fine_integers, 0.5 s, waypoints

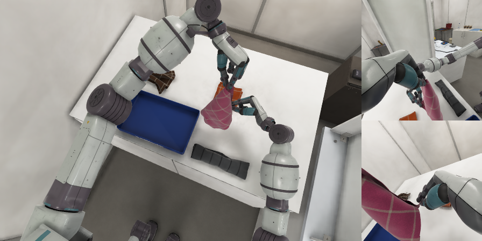R 861 -81 961, -21 90 -39, 97 23 0, 0, tips 15 56 151, 31 59 154, 9 56 78. L 815 -39 1206, -38 -17 -91, 4 98 -20, 0, tips 20 -51 154, 26 -67 156, 9 -56 78. Base. Camera 404 -83 1847, 30 20 -93, 45 -89 -4
86123,-8142,96130,-12893,-16280,-8592,0,1481,5646,15147,3070,5874,15363,862,5629,7808,81525,-3869,120629,-1083,-27393,2689,0,2017,-5073,15380,2599,-6727,15587,878,-5625,7810,0,0,0

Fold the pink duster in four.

87668,-9837,97578,-13336,-17345,-7812,9,2288,7040,14667,2880,4627,14826,865,5627,7804,81522,-3864,120645,-1086,-27391,2693,0,2288,-7088,14645,2765,-4651,14757,881,-5628,7801,-9,-20,1
